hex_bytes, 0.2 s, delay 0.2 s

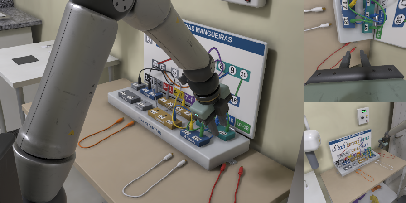R 191 489 857, 35 90 28, 67 -44 59, 28. Base. Camera 639, 0 43 90, 100 -1 0

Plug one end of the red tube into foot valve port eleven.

6DE85886D8BA869C0DBE0800800800
